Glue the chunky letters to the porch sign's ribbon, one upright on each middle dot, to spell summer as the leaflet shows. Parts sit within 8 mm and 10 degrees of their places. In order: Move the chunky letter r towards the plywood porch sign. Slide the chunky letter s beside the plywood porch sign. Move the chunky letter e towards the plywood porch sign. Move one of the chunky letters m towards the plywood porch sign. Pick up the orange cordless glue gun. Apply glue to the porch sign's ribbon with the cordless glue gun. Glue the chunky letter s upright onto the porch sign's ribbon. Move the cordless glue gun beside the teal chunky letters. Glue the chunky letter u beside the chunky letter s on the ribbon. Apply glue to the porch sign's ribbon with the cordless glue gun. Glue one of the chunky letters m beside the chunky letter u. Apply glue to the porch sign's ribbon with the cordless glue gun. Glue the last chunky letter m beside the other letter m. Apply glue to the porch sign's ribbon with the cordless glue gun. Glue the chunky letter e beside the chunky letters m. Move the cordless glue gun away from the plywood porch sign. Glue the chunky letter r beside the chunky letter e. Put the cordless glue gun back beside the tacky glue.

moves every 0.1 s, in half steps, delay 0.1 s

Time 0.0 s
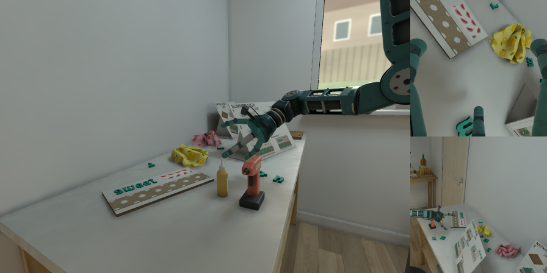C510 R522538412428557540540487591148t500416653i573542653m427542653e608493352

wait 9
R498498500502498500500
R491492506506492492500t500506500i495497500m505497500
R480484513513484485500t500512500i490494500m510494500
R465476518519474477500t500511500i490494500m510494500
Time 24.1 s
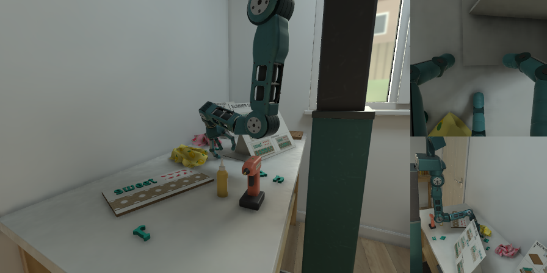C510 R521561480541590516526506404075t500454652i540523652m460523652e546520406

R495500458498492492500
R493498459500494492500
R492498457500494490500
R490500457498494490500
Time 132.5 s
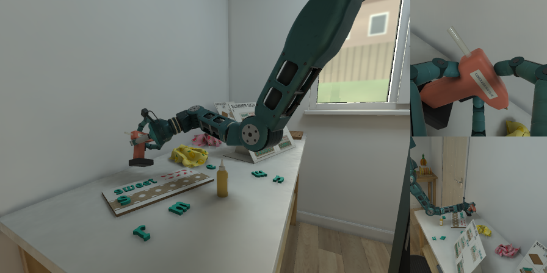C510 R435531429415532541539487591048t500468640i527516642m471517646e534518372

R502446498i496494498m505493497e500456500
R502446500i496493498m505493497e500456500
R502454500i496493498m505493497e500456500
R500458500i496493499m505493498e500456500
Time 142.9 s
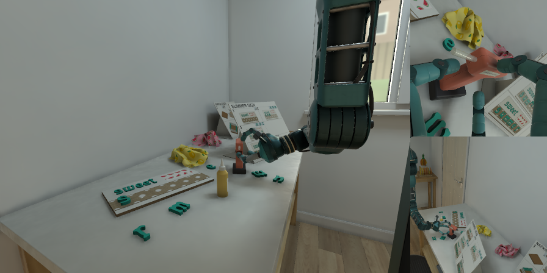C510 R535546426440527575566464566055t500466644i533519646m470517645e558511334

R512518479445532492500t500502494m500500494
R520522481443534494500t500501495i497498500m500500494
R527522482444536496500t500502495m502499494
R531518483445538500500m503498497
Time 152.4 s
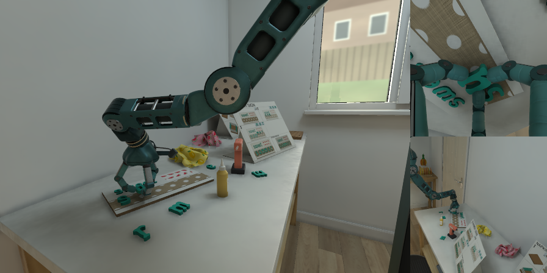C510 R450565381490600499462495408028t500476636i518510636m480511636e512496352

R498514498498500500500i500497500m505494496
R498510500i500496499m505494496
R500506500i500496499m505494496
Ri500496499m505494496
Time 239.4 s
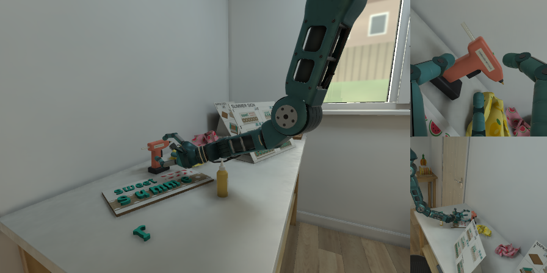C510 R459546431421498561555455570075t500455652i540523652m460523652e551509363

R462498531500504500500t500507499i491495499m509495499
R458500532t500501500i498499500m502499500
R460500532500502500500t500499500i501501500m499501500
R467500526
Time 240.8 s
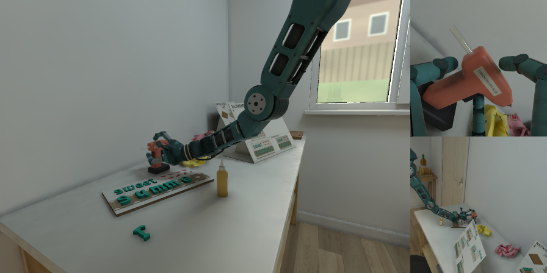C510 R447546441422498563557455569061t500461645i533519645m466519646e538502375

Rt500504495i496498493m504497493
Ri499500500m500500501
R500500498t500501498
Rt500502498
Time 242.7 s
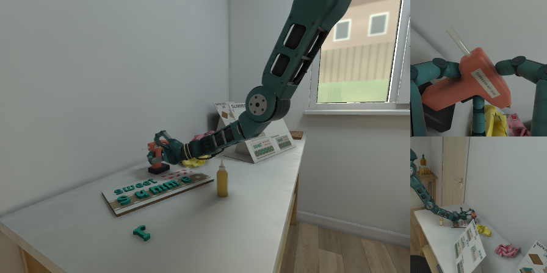C510 R447544441422499563557455569048t500468639i528516641m472516643e540503373

R495462505484498502500i494494497m507495497
R492460510472498502500i494494498m506495497
R491462514463500500500i494494498m506495497
R489462515457502500500i494494498m506494497
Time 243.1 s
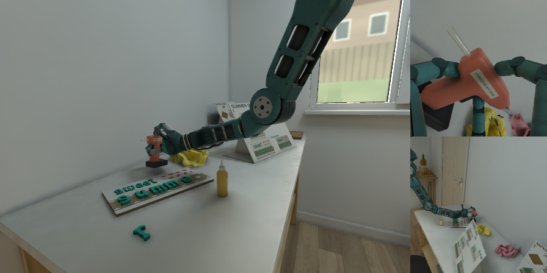C510 R446537442422507562556466575048t500468639i528516642m472516643e541504373

R487460517453502500500t500508496i494494497m506494497
R487460517451504501500i495494497m506494497
R489458517449506499500i495493498m505494498
R491458514448510497500i495493498m505494498
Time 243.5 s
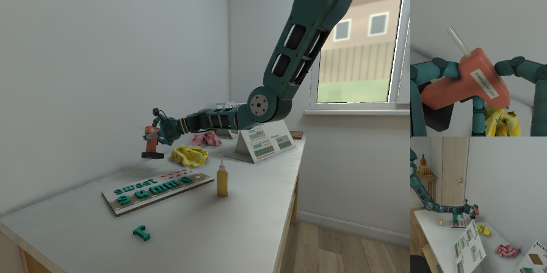C510 R443530445423528557558493581048t500469639i528516642m472516643e539502377

R491458514448512497500i495493498m505494498
R491458514449514499500i495493498m505493497
R493456516447516500500i495493498m505493497
R493454516447518502500t500508496i495493498m505493497
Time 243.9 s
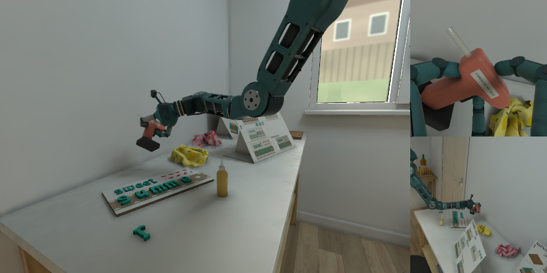C510 R442522449429549550565521573048t500469639i528516642m471516643e535498382

R495460513454520504500i495493498m505493498
R496470511462518506500i495493498m505493498
R499482506475514506500i496492498m505493498
Ri496492498m504493497
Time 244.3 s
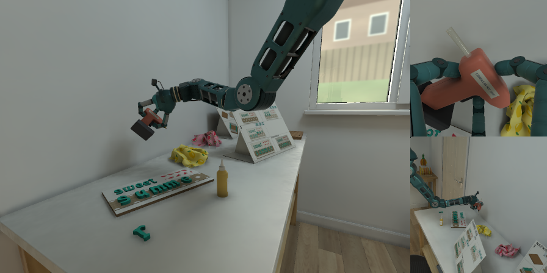C510 R441515451432561542572542556048t500469639i528516642m472516644e533495385

R502498498496502501500i496492498m504493497
R500498498i496492498m504493497
Ri496492498m504493497
Ri496492498m504493497 B496500500
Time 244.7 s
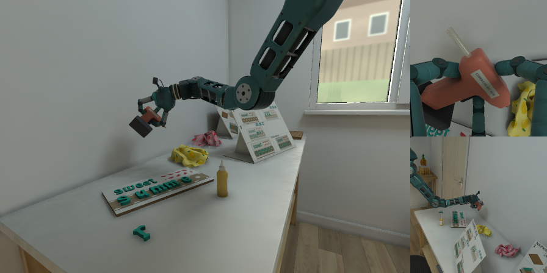C510 R441514451433562541573545551048t500469639i528516642m472516644e533495385

Ri496492498m504493497 B486500500
Ri496492498m503493497 B472500500
Ri496492499m503493498 B457500500
Ri496492499m503492498 B447500500
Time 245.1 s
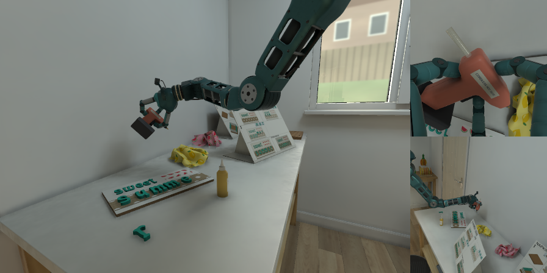C510 R447515444433563540573545551048t500469639i528516642m471517644e540495378

Ri496492498m504492498 B441500500
Ri496492498m504492498 B440500500
Ri496492497m504492497 B443500500
Ri496492498m503492498 B452500500
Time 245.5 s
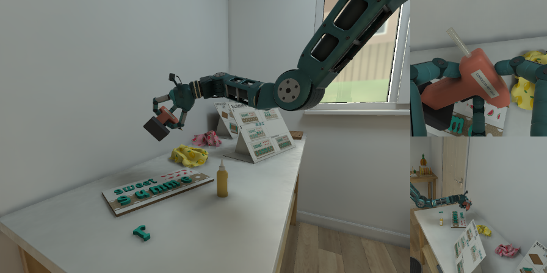C510 R463514427433562541573545551048t500469639i528516643m471517644e553495364

Ri496492498m503492497 B463500500
Ri497493498m503492497 B478500500
Ri496492498m503492497
Ri496492498m503492498
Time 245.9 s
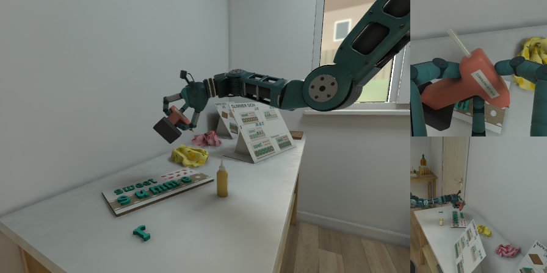C510 R472513417433562541573545551048t500469639i528516643m471517644e564495352

Ri496492498m503492498
Ri496492498m503492498
Ri496492498m504492497
Ri496492498m504492497
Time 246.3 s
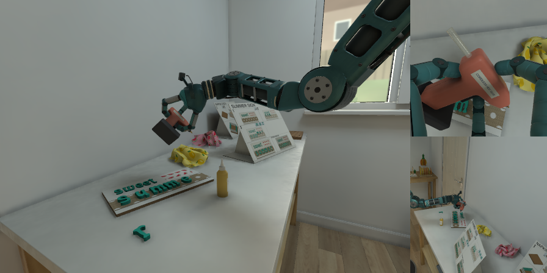C510 R471514418433562541573545551048t500469639i528516643m471517644e564495352

R503496497498500500500i497492498m504492497
Rt500508496i496492498m504492498
R498502502i496492498m503492498
Ri496492498m503492498
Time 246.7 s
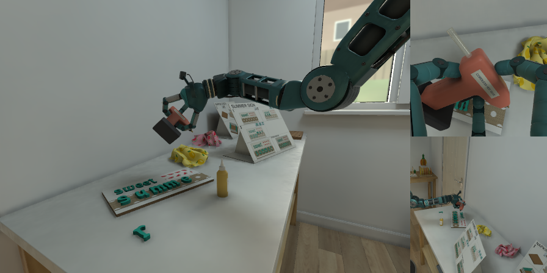C510 R471514418433562540573546551048t500469639i528516643m471517644e564495352

Ri496492498m504492497
R503502497i496492498m504492497e500506500
R502516498i497492498m504492497e500520500
R500534500i496492498m504492497e500534500
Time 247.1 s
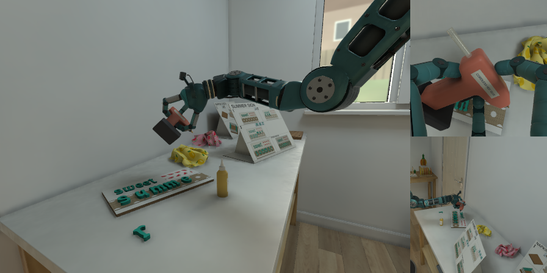C510 R472515418433562540573546551048t500469639i528516643m471517644e564495352

R500546500i496492498m503492497e500542500
R500550500i496492498m503492497e500544500
R502550500i496492498m503492498e500544500
R502542500i496492498m503492498e500542500
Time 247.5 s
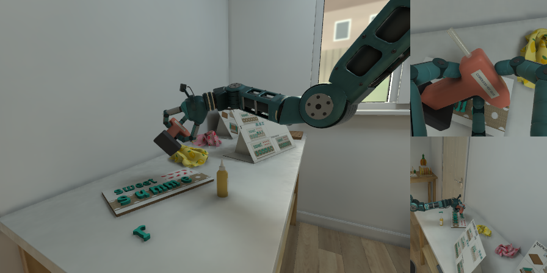C510 R471527418433562540573546551048t500469639i528516643m471517644e564506352

R502540500i496492498m503492498e500542500
R500540500i497492498m504492497e500542500
R500540500i497492498m504492497e500542500
R500538500i497492498m504492497e500542500
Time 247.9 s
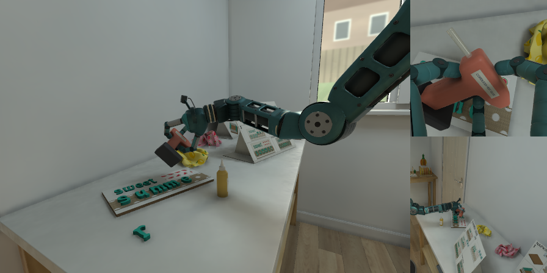C510 R472536418433562540573546551048t500469639i528516643m471517644e564515352

R502538500i496492498m504492497e500542500
R502532500i496492498m504492498e500542500
R500518500i496492498m504492498e498532502
R500504500i497492498m504492498
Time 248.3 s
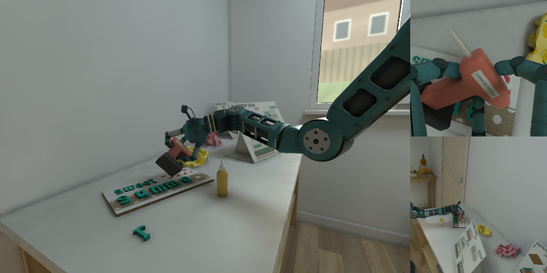C510 R472542418433562540573546551048t500469639i528516643m471517644e564521352

Ri497492498m504492497
Ri497492498m504492497
Ri496492498m504492497
Ri496492498m503492497
R502500500495500497500i496492498m503492497
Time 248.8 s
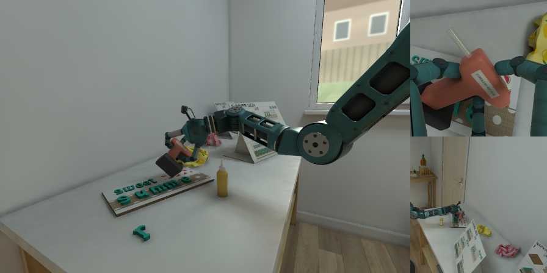C510 R472542418433562540573546551048t500469639i528516643m471517644e564523352

R502500500491500488500i497492498m503492497
R504500499485500477500i497492498m503492497
R504504499476502468500i497492498m504492498
R506506499468504458500i497492498m504492498
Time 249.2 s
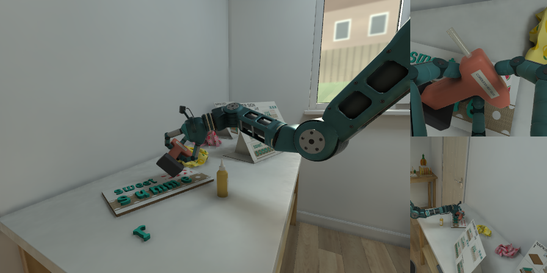C510 R472543418441572535578541548048t500469639i528516643m471517644e560519356

R509504496463506447500i496492498m504492498
R513504493461508443500i497493498m504491497
R516504490462512443500i497493498m504491497
R517506492467518452500i497493498m504491497
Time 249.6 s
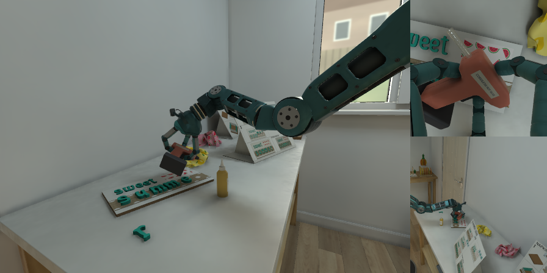C510 R475546416474595515592520535048t500469639i528516642m471517644e548502366

R514508499476530468500i497493498m504491497
R505512511491532496500t500507496i497493498m504491497
R488510521509524529500i497493498m504491496
R483504524522516552500i497493498m504491496
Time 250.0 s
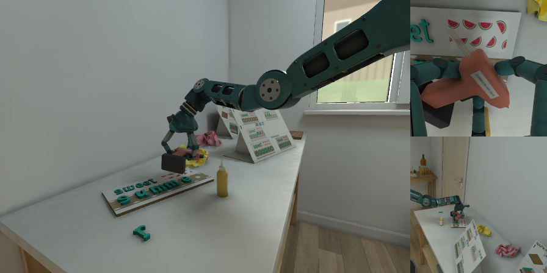C510 R477548417490599505598509515048t500469639i528516642m471517644e546499367

R486498518529512563500i497493498m504491496
R490494510529512563500i497493499m504491497
R491494506528510559500i497493499m503491497
R493494506523508548500i497493498m503492497
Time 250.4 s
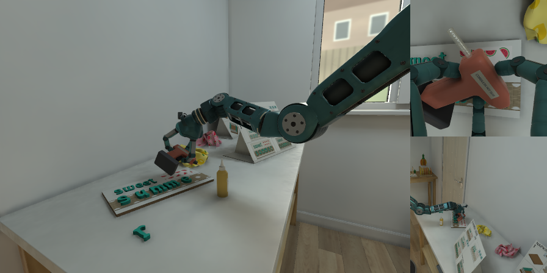C510 R473547421451583527587548512048t500469638i528516642m471516643e559519356

R497496503514506534500t500508496i496493498m503492497
R498496500507504521500i496493498m503492497
R500498500504502509500t500507496i496493498m504491497
Ri496493498m504491497
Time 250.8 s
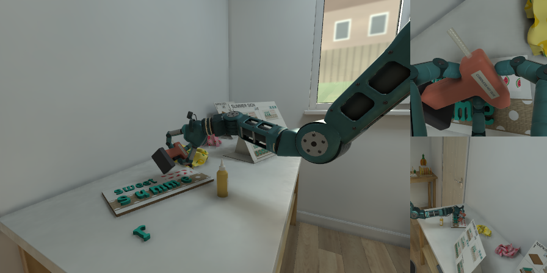C510 R472546422436567537575564514048t500470638i528516642m471517643e563523352

Ri496493498m504492497
R500498498498500500500i496493498m503492497
Ri496493499m503492498
Ri496493499m503492498
R502502498i496493498m503492497
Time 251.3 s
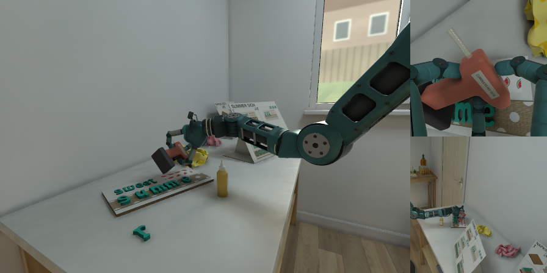C510 R472546422436567537575564514048t500470638i529516642m471517643e563523352

R501510496i496492498m504491498
R501514496i496492498m504491498
R501510496i496493498m504491497
R502504498i496493498m504491497
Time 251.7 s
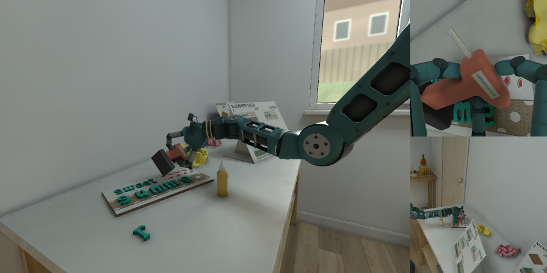C510 R472549421436567537575564514048t500470638i528516642m471517644e564524351

Ri496493498m504491497
Ri496492498m503492497
Ri496492498m503492497
Ri496492498m503492497
Rt500513493i488488494m512486493
Rt500520488i479482487m522481486
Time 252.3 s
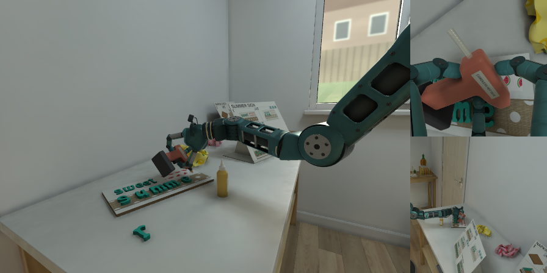C510 R472549421436567537575564514048t500470638i528516642m471517644e564524351

Rt500520487i478482485m521481485
Ri477481485m517484488
Rt500520487i477481485m515485489
Ri478481486m515485490
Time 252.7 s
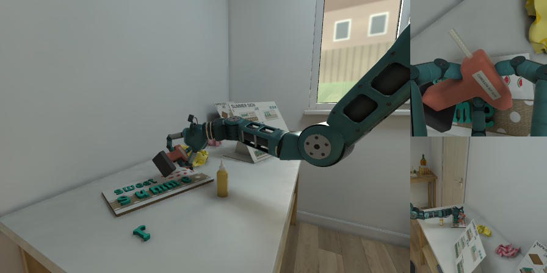C510 R472549421436567537575564514042t500471638i528516642m477513642e564524351

Rt500520487i478481486m514485490
Ri478481486m514485490
Ri478480486m514485490
Rt500515490i483483490m508488494
R500496500t500512492i488485493m504491497
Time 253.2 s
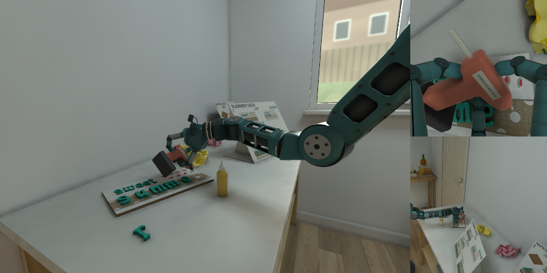C510 R472549421436567537575564514043t500471638i528516642m477514642e564524351

Rt500510494i491486495m500493499
R500494500t500508495i493488496m499493499
R502490498t500507496i494490497m500493499
R502482500t500507496i495491497m501493498
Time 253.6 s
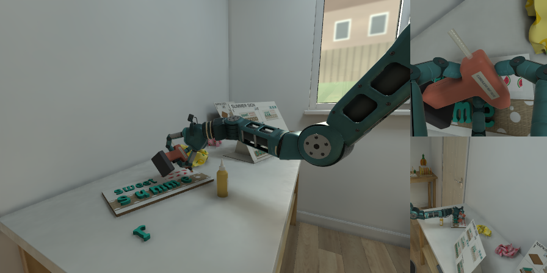C510 R472548421436567537575564514047t500470638i528516642m472516644e564524351

R502474491t500506497i496492498m502493498
R505464476500504502500i497493499m502493498
R509464451503506503500i497493499m502493498
R514466427503510503500t500505497i498493498m502493497
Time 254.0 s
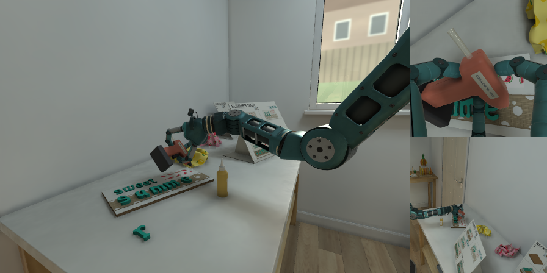C510 R473542416436566539575565514048t500470639i528516642m471517644e565527347

R520470407502512502500i497494498m503493497
R524472396502512500500i498494498m503493497
R529476393499510496500t500506497i498494499m503493498
R534478398498512492500i498494499m503493498
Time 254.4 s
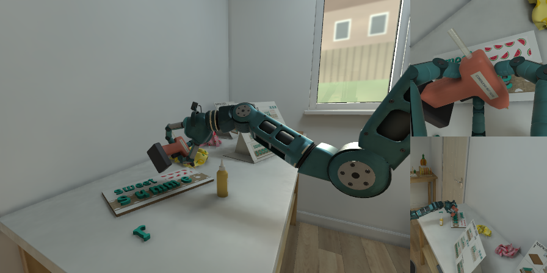C510 R477536396440566545577564508048t500469638i528516642m471517644e572534332

R540482407499514486500i498494499m503493498
R550486413503514477500i498494499m503493498
R561490425509516469500i498494499m503493498
R568496439516518462500i498494499m503493498
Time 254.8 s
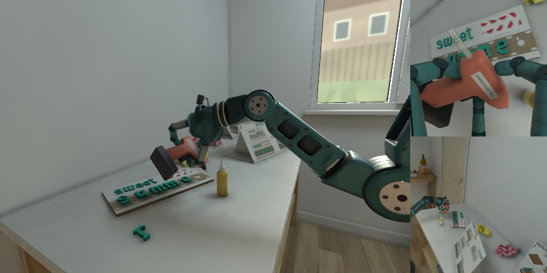C510 R488534378456572553586551502048t500469638i528516642m471517644e578537322

R565502452523520456500i498495499m503493498
R557504461526520451500i498495499m503493498
R545506465529522448500i498495499m503493498
R535506465531522446500i498495499m503493497
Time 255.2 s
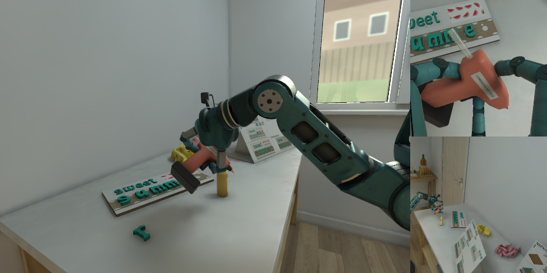C510 R501534369489569571598521495048t500469638i528516642m470517644e577538316

R528508463534522443500i498495499m503493497
R526510461534522441500i498495499m503492497
R522510462536524441500i499495500m504492498
R518510463536524443500i499495499m504492498
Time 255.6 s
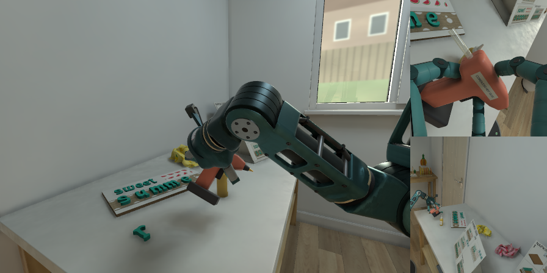C510 R508536362526546585596483479048t500469638i528516642m470517643e569536311

R514510464535522445500i499495499m504492498
R513510466534522449500i499495499m504492498
R512508471530518458500i499495499m504492498
R509506477522514468500t500505498i499495499m504492498
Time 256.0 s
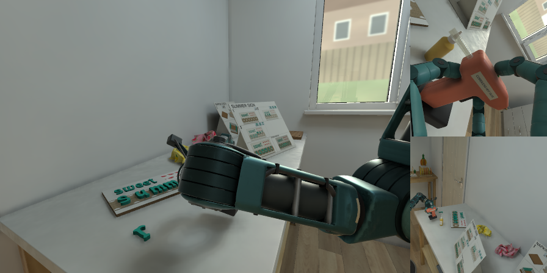C510 R512537355550510586581458458048t500470638i528516642m470517644e562533307

R505510487512508481500i499495499m504492498
R503520495504504491500i499495499m504492498
R500528500i499495499m504492497
R500528500i499495499m504492497
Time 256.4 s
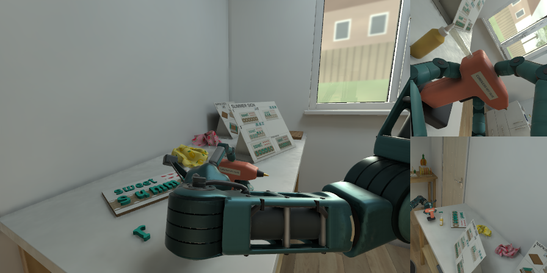C510 R512540353554500584575453452048t500469638i528516642m470517644e560532307

R500524500i499495499m504492497
R500518500i499495499m504492498
R500510500i499495499m504492498
Rt500506497i499495499m503492498
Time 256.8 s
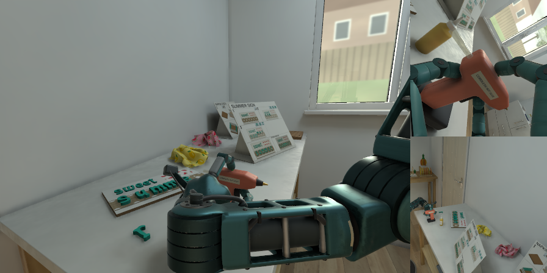C510 R512545353554500584575453453048t500470638i528516642m471517643e559532307

Ri498495498m503493498
Ri498495498m503493498
Rt500505498i498495499m503493499
R500502500502500500500t500503499i499497499m502496499
Rt500501500i500500501m501500500
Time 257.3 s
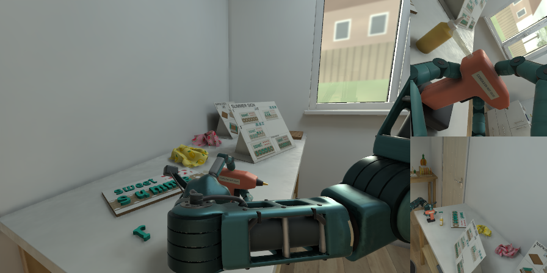C510 R512545353554500584575453453048t500469638i529517643m471517643e559532307

Rt500499501i501500501m499500501
Rt500500502i501501503m499501503
Rt500499503i502501504m499501504
Rt500498505i502501505m498501505
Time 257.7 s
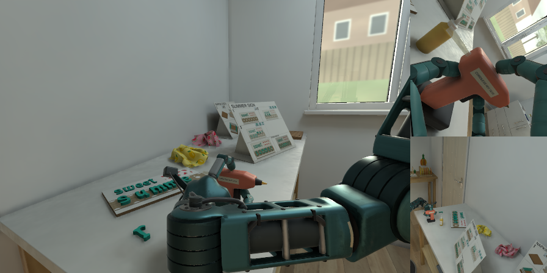C510 R512545353554500584575453452053t500467641i531518646m468518646e559532307

Rt500492510i505503506m495503507
Rt500491509i505503504m495503505
Rm497502501
Rt500498501i502501500
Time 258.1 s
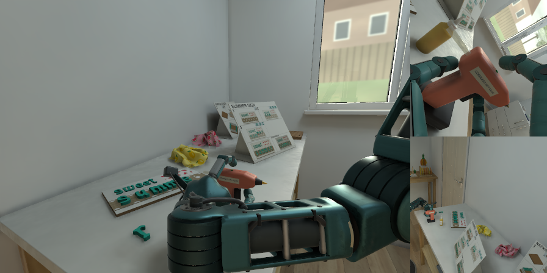C510 R512545353554500584575453452068t500457651i536521651m463521652e559532307

Rt500499500
hold
R500498498
R497500495
R493500489
R490500484
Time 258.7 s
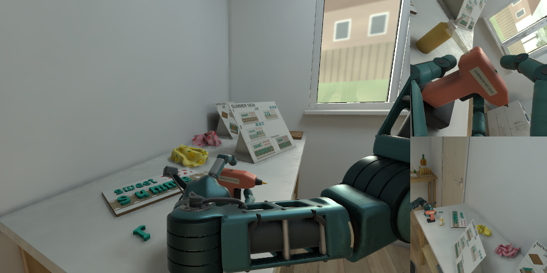C510 R512545352554500584575454452069t500457651i537521651m463522651e559531306

R486498474
R480498468
R475496463
R472492459
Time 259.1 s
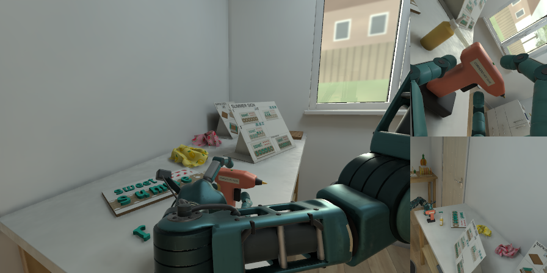C510 R508545347554499584575453452069t500457651i537521651m463522651e554529303

R478492466
R490494482
R499498496
hold
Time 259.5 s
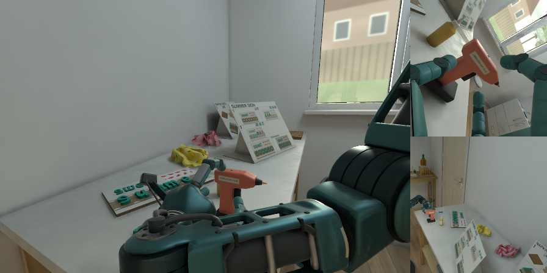C510 R505543341554499584575454452069t500457651i537521651m463522651e550526301

hold
hold
R497498503494498508500t500502496i498499496m502499496
R495494503485494516500t500507491i493496489m507496489
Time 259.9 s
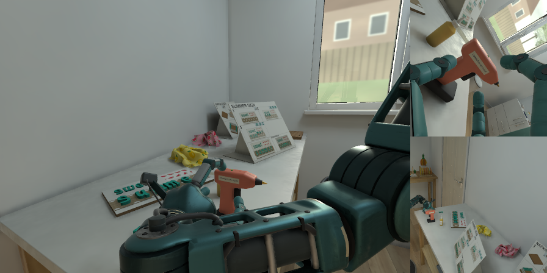C510 R505543341554500584575454453069t500457651i537521651m463521651e551526301

R491490504477488526500t500511487i490494487m510494486
R487486505471484535500t500512489i491495490m509495489
R483482508463482543500t500508494i491495495m509495495
R481480508458480549500i492495498m508495499
